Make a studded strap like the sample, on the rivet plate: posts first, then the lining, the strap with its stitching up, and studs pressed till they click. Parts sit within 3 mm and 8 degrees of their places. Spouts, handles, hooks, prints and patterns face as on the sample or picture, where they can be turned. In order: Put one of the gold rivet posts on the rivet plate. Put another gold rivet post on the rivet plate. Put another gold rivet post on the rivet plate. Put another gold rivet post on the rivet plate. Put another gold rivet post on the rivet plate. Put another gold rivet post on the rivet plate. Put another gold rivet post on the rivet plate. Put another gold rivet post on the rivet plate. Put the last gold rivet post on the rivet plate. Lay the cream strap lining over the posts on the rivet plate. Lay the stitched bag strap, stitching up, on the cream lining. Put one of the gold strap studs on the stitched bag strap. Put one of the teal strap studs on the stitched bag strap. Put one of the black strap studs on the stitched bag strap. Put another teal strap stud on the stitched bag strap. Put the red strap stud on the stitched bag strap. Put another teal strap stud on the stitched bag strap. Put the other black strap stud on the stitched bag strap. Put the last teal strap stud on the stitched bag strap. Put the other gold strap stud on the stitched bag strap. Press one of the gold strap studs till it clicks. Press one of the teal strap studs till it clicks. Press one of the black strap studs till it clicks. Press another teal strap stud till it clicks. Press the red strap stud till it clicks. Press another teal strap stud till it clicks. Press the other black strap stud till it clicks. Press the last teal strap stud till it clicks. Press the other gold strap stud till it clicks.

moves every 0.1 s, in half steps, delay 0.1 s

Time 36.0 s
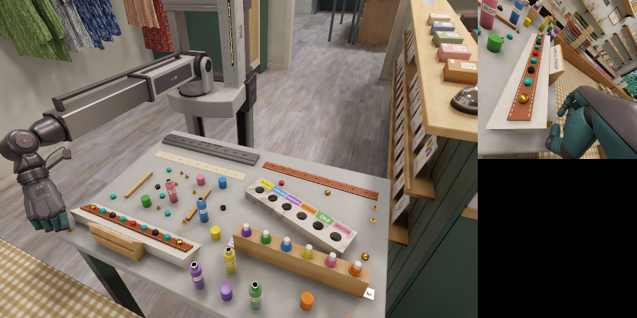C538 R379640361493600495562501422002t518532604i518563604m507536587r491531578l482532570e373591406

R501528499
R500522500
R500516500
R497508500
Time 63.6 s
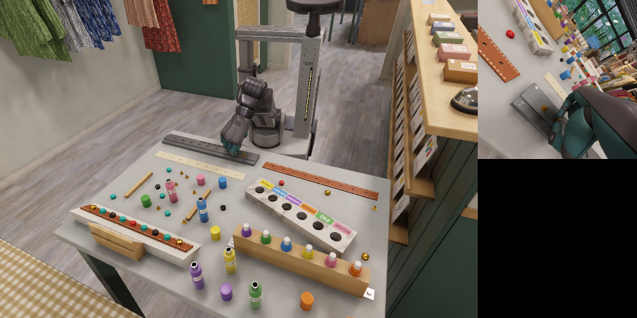C538 R490641436478597510458500409000t517537604i519557603m507533573r492529567l483531558e513609476

hold
Rt500502498i500497499r500500498
Rt500501500i500499500r500500499l500500501
Rt500499500i500501500r499500500l499500500
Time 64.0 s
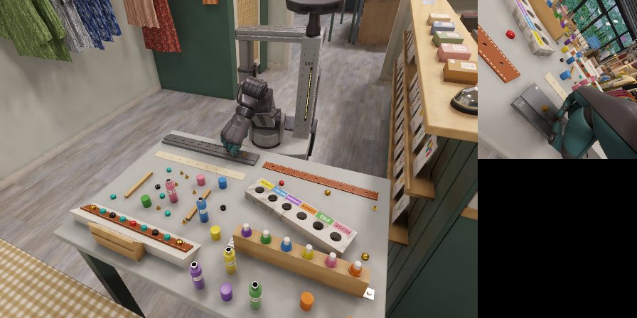C538 R490641436478597510458500409000t516537604i519557603m507533573r492529566l483531558e513609476

Rr499500500l501500500
Rt500498500r500501500l501500500
Ri499502501r501500500l501500500
Rt500495502i499504502
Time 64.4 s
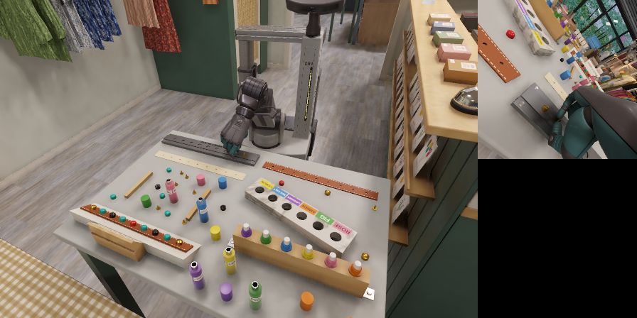C538 R490642436478597510458500409000t516536603i519557602m507533573r492529567l483531558e513609476

Rt500495502i499506502
Rt501495501i499507502
Rt501496501i499507503
R500502497t501496501
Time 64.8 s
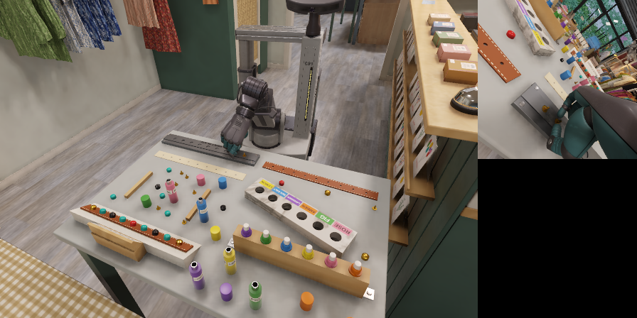C538 R490642436478597510458500409000t516532604i519560602m507533573r492529567l483531558e514609476

R500486497i499505503
R503470494t500499500i499505503
R520464483500496500500t500502500i500501501m500501503r499500503l500500502
R541466470500490497500t500503499i500498499m500500506r499500505l500499505
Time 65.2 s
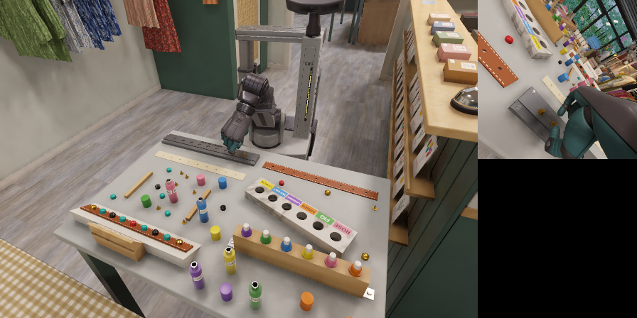C538 R491637435478597510458500409004t517530604i518565605m507533573r492529567l483531558e514606475

R562480456501484496500m500500507r499500505l499501508
R575492447501478493500i500498499m500501507r500500505l500501505
R584500441501474493500i500499500m500501505r500501503l500501504
R585500439500472492500r500501503
